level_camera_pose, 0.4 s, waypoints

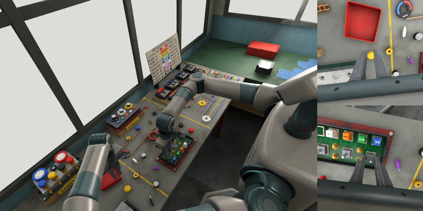R -16 861 527, 0 100 0, -57 0 -82, 24. L -258 795 381, 0 100 0, 59 0 81, 20. Camera 907, -5 69 73, 100 7 0
R496715382500600500443500418024 L436699345500600500559500581020

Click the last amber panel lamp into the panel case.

R496709383500600500443500418024
